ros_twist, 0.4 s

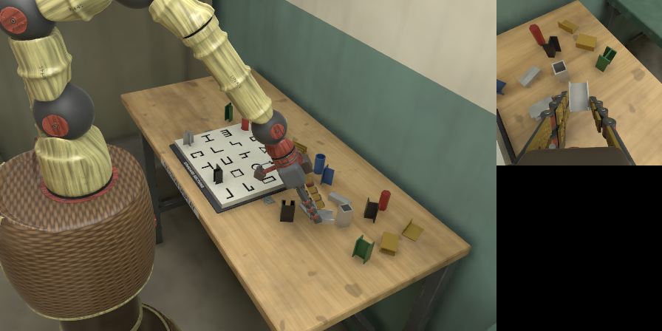R 582 -231 84, 44 -23 -87, -42 -91 3, 39. Base. Camera 70 -939 876, 32 72 -61, 93 -37 4

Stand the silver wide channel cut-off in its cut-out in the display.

twist: {linear: {x: 0.027, y: 0.148, z: 0.076}, angular: {x: -0.52, y: 0.55, z: 0.91}}
gripper: {position: 0.030}
cmd_vel: {linear: {x: 0.000, y: 0.000}, angular: {z: 0.000}}
